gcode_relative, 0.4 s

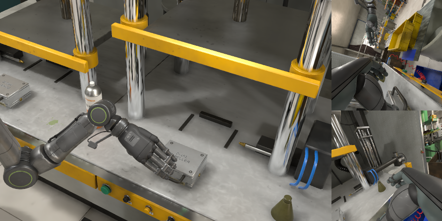R 656 -211 195, 32 75 -57, 94 -29 15, 114, tips 18 -13 147, 25 124 148, 5 125 149, -15 125 145, -33 123 122. L 596 106 109, 59 -1 -81, -29 93 -22, 85, tips 18 -5 148, 25 -107 149, 5 -107 149, -15 -107 145, -32 -106 130. Camera 367 -717 1008, 23 75 -62, 96 -27 3

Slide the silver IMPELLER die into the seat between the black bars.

T1 G91 G1 X0.0 Y0.1 Z0.0
T2 G91 G1 X2.4 Y1.4 Z-2.2 A0.0 B0.0 C0.0 S84.9
